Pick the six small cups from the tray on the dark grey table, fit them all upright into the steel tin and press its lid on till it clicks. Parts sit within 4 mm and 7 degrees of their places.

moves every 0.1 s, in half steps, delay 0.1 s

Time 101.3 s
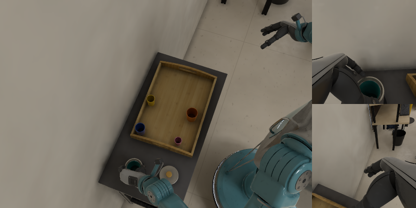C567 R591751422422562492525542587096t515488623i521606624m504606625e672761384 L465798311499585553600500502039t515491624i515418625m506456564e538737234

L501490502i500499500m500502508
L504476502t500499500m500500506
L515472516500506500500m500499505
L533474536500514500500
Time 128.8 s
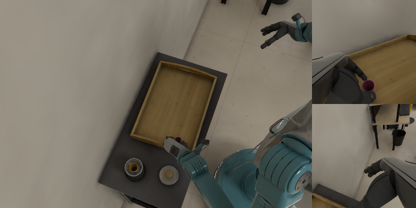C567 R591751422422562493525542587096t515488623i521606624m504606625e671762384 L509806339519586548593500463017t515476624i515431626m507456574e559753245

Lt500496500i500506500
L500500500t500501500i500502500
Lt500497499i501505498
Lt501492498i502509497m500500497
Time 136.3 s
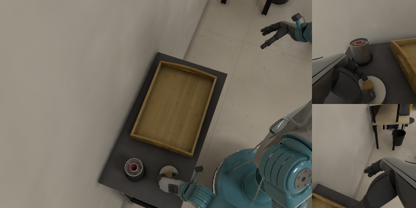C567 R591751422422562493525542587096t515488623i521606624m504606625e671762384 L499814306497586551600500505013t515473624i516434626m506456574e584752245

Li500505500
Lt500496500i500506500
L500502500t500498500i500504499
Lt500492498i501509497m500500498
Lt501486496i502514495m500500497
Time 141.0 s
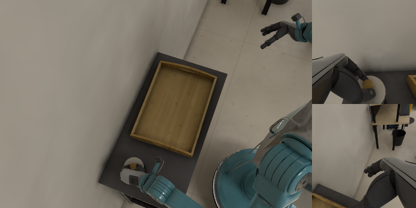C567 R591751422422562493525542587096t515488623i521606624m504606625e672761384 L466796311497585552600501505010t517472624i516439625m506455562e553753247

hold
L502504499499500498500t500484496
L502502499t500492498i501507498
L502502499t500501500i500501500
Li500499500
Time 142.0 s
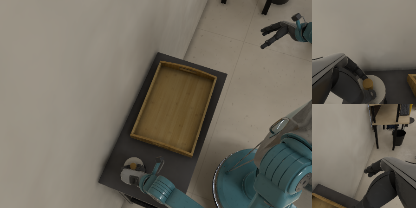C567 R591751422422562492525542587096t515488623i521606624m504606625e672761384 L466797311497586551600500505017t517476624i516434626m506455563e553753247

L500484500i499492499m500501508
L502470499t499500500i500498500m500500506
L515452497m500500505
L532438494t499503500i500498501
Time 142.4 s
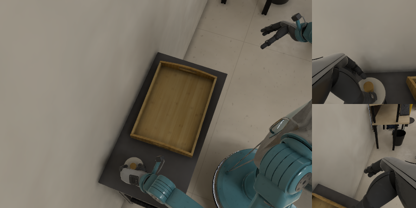C567 R591751422422562492525542587096t515488623i521606624m504606625e672761384 L467791310497586551600500505022t516479624i516427625m506457572e553751245

L556436487t500507500i500494500e542488473
L574444482e560488470
L574452482
L564460484t500502500
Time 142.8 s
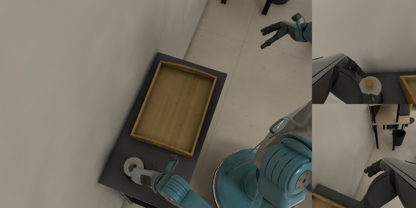C567 R591751422422562492525542587096t515488623i521606624m504606625e672761384 L481778307497586551600501505031t515485624i515421625m506457574e564749238

L546472489
L529482493
L515492497
hold
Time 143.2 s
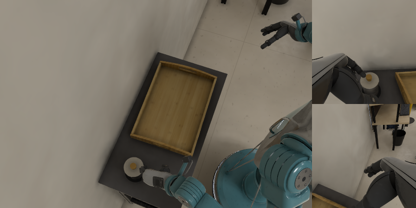C567 R591751422422562492525542587096t515488623i521606624m504606625e672761384 L488774305497586551600500505032t515486624i515421625m506457574e569746235

hold
hold
hold
hold
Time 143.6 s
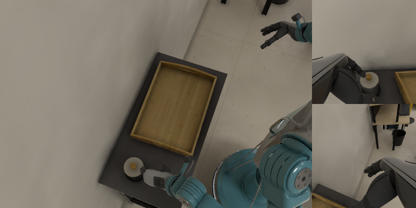C567 R591751422422562493525542587096t515488623i521606624m504606625e672761384 L488774305497586551600500505032t515486624i515421625m506457574e569746235

hold
hold
hold
hold
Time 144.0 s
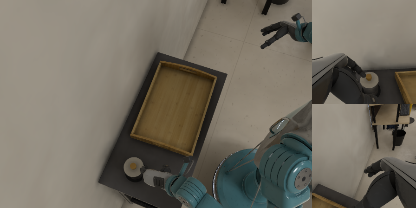C567 R591751422422562493525542587096t515488623i521606624m504606625e672761384 L488774305497586551600500505032t515486624i515421625m506457574e569746235

done
